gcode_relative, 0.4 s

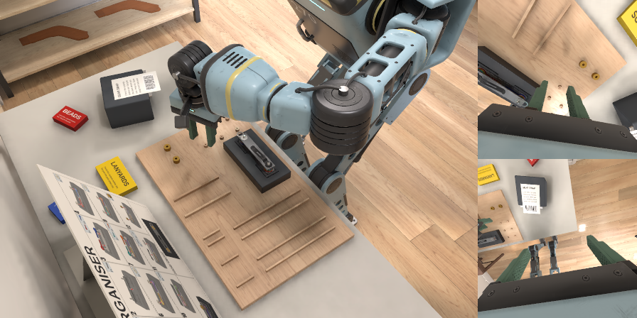R 439 -249 339, 0 0 -100, 0 -100 0, 110. L 505 89 77, 0 1 -100, 46 -89 -1, 37. Base. Camera 800 732 860, -33 -54 -78, -84 55 -3

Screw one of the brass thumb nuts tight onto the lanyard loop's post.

T2 G91 G1 X52.3 Y-18.4 Z-15.4 A0.1 B0.2 C14.4 S24.4
